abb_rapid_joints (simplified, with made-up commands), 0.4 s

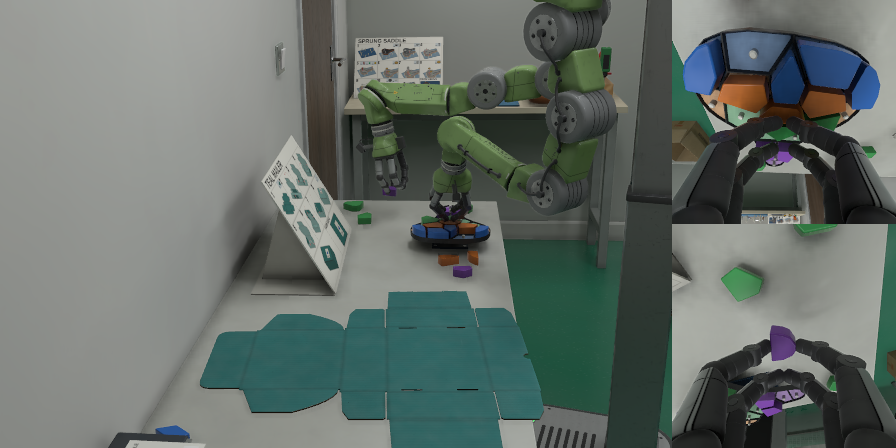R joints 0 19 48 24 134 130 -132, 548 -189 94, -23 2 -97, -7 -100 0, 22, tips 18 -19 146, 18 19 146, -18 6 142, -18 -6 142. L joints -32 -20 24 105 160 108 20, 364 -54 80, 16 -38 -91, 94 35 2, 3, tips 18 9 144, 18 -9 143, -18 -13 147, -18 13 147. Torso joints 761. Base. Camera -133 1894 769, 36 -87 -34, -93 -37 -3
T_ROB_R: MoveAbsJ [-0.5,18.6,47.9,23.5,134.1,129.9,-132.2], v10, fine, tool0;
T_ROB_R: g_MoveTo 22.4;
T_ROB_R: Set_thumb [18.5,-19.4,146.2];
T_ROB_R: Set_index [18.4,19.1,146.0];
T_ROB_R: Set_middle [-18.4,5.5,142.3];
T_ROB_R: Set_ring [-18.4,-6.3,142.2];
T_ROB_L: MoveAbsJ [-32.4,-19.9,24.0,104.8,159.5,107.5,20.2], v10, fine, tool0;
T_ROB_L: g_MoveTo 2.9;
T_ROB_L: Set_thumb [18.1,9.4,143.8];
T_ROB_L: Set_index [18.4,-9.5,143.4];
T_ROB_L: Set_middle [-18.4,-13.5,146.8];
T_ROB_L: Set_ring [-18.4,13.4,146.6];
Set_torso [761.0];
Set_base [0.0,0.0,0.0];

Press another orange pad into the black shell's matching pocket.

T_ROB_R: MoveAbsJ [-1.5,17.9,50.7,20.9,132.0,128.5,-144.5], v30, fine, tool0;
T_ROB_R: g_MoveTo 7.9;
T_ROB_R: Set_thumb [18.4,-4.7,140.4];
T_ROB_R: Set_index [18.4,-1.9,138.1];
T_ROB_R: Set_middle [-18.4,-2.5,138.1];
T_ROB_R: Set_ring [-18.4,1.2,138.9];
T_ROB_L: MoveAbsJ [-32.2,-20.5,25.6,105.8,158.2,111.2,19.1], v20, fine, tool0;
T_ROB_L: g_MoveTo 34.1;
T_ROB_L: Set_thumb [19.1,25.5,149.6];
T_ROB_L: Set_index [18.4,-26.0,150.1];
T_ROB_L: Set_middle [-18.4,-16.9,146.7];
T_ROB_L: Set_ring [-18.4,16.8,146.4];
Set_torso [759.6];
Set_base [0.0,-0.1,0.0];
